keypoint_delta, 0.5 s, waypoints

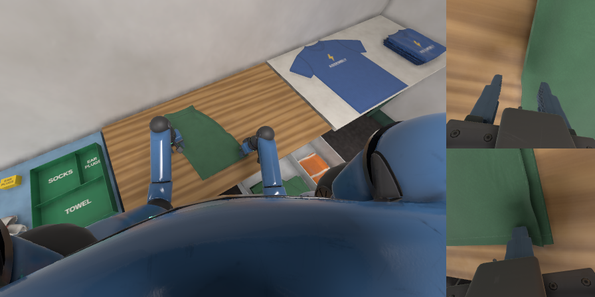R 101 789 342, -35 94 0, 82 31 48, 0. L -237 738 359, 3 100 6, 86 -5 50, 53. Base. Camera 973, 0 90 43, 100 0 0

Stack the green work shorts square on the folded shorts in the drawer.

R534501515498498498505501502 L494503505505499499505501499 B500500500
